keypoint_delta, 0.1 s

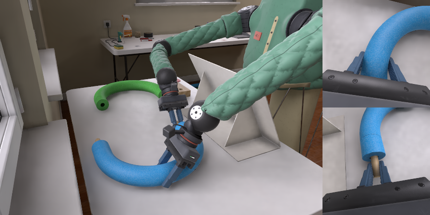R 69 468 825, 22 73 -64, -92 -7 -39, 17. L 6 472 542, -53 82 -20, -34 0 94, 57. Base. Camera 497, 0 43 90, 100 0 0

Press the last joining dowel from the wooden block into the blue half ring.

R499501501485497492514499504 L500500505502499491496499510 B500500500
